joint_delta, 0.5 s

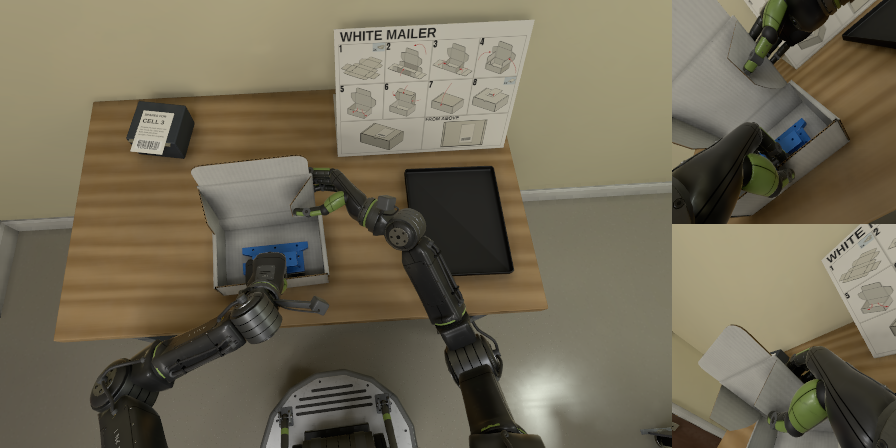R joints 30 13 -21 94 65 -44 47, 568 17 172, 0 98 -17, 100 0 0, 43, tips 13 13 124, 21 73 125, 4 67 126, -13 68 122, -28 71 110. L joints 43 29 -56 125 22 -101 60, 428 78 57, 1 1 -100, -100 8 -1, 0, tips 15 -38 124, 22 -50 125, 5 -49 125, -12 -48 122, -27 -49 109. Torso joints 425. Base. Camera 208 -12 938, 35 -5 -93, -13 -99 0

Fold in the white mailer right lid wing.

R518490497495483493520457t504540490i499475494m500483494r501494498l501494500 L494501495495496506502500t504467483i497518492m500506497r500505497l500500500 B500500500
